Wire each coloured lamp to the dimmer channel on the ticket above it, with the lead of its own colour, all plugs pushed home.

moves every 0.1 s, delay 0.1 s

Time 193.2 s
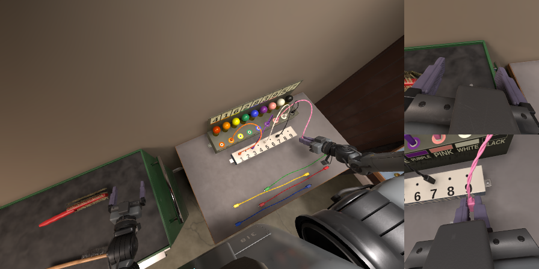C568 R643700324469572563590501543013e642579268 L419659258473540588596518521094e467626127 E475568

R486503523516501508500
R487504522515501507500
R489503520513501506500
R492503517511501505500
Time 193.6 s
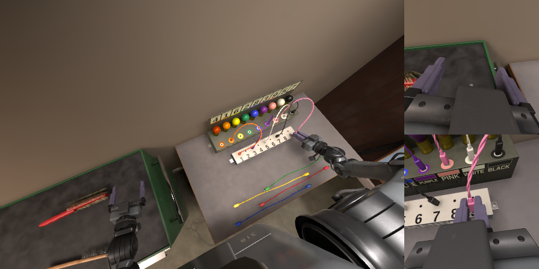C568 R636702335463549579591501542013e637601259 L419659258473540588596518521094e468626127 E475568

R495502512508501503500
R496501508505500502500
R498500505503500501500
hold
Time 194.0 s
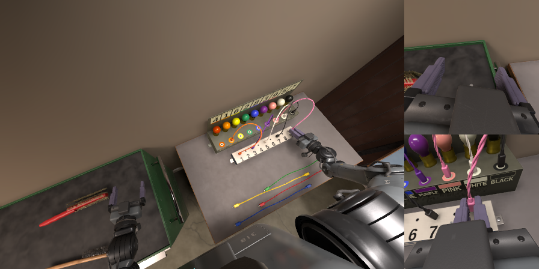C568 R634702340461538584591500542013e633610256 L419659258473540588596518521094e468626127 E475568

hold
hold
R500502499
R500504499500500501500
R500505500
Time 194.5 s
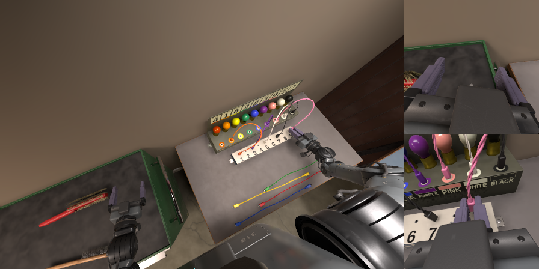C568 R634703340462537584591500541013e633611256 L419659258473540588596518521094e468626127 E475568

R500505500
R500505499
R500506499499500499500
R499510497497500498500
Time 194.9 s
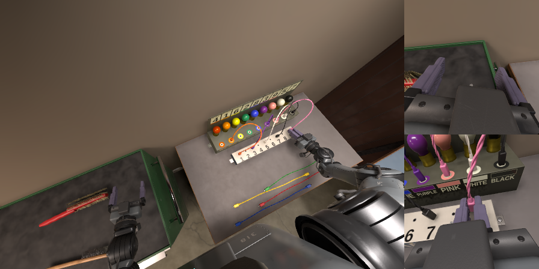C568 R634704340461537585591501541013e631614255 L419659258473540588596518521094e468626127 E475568

R498514495496500498500
R497515493495500499500
R497516492495500499500
R497514492
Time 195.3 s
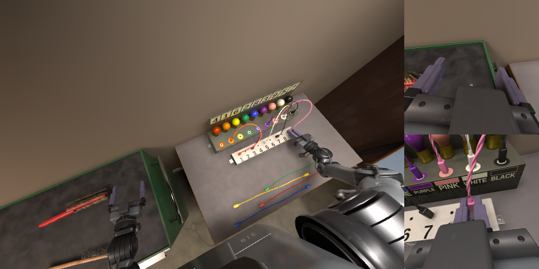C568 R633707340462539584591500541013e630615255 L419660259473540588596518521094e467626127 E475568

R497513493
R499508495498500500500
R500503498500500501500
R500501498
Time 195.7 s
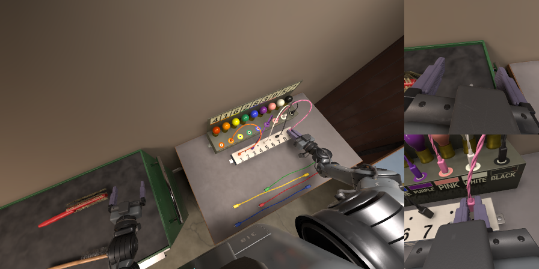C568 R633707340461537584591500542013e629616255 L419660259473540588596518521094e467626127 E475568

R500501498499500500500
hold
hold
R500501498499500500513
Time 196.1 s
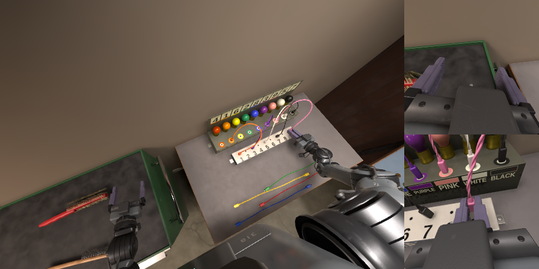C568 R634706340461537585591500541013e629617255 L419659258473540588596518521094e468626127 E475568

hold
hold
R500501499
hold
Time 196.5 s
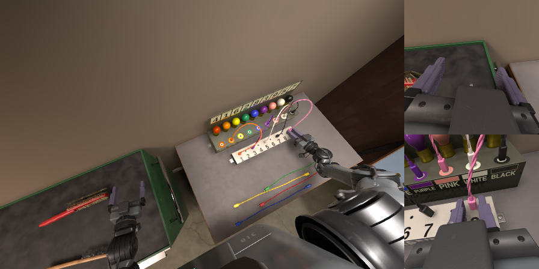C568 R634707340461538584591501541026e629616255 L419659258473540588596518521094e468626127 E475568

hold
hold
hold
R503497495498497498500
R506495490494494496500
